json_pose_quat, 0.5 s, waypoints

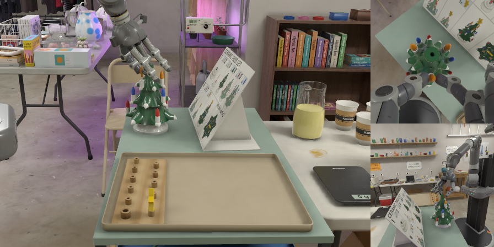R 578 157 233, 38 14 -92, 44 -90 5, 8, tips 0 -17 175, 30 103 173, 0 14 177, -30 97 176. Base. Camera 193 -1164 555, 36 86 -36, 93 -38 2
{"arm": {"position": [0.578, 0.157, 0.233], "rotation": [0.023, -0.953, -0.224, -0.203], "gripper": 0.008, "thumb": [0.000, -0.017, 0.175], "index": [0.030, 0.103, 0.173], "middle": [0.000, 0.014, 0.177], "ring": [-0.030, 0.097, 0.176]}, "base": [0.000, 0.000, 0.000]}

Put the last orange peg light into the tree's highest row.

{"arm": {"position": [0.576, 0.157, 0.220], "gripper": 0.000, "thumb": [0.000, -0.011, 0.173], "index": [0.030, 0.108, 0.170], "middle": [0.000, 0.005, 0.173]}}
